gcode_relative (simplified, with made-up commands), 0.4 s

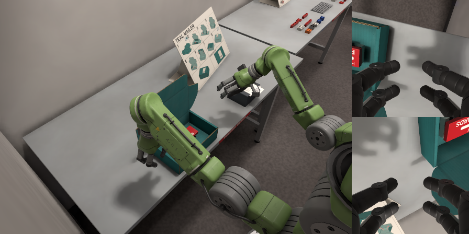R 576 -230 175, 56 27 -78, 14 90 42, 32, tips 18 -24 147, 18 25 147, -18 25 147, -18 -25 147. L 568 197 165, 5 -3 -100, -18 98 -4, 27, tips 19 22 145, 18 -21 145, -18 -22 145, -18 21 145. Base. Camera 167 495 893, 48 -49 -73, -73 -68 -2

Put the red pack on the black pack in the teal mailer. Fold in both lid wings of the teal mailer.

T1 G91 G1 X52.6 Y-5.5 Z13.7 A-12.6 B-17.5 C41.3 S22.7
T1 M100 (thumb) 0.0 4.0 -0.6
T1 M100 (index) 0.0 -3.9 -1.1
T1 M100 (middle) 0.0 -3.9 -1.1
T1 M100 (ring) 0.0 3.4 -1.1
T2 G91 G1 X33.2 Y41.0 Z17.0 A-4.7 B-23.5 C-34.7 S19.1
T2 M100 (thumb) 0.0 -2.8 -0.5
T2 M100 (index) 0.0 4.6 -0.7
T2 M100 (middle) 0.0 3.8 -0.6
T2 M100 (ring) 0.0 -4.9 -0.6
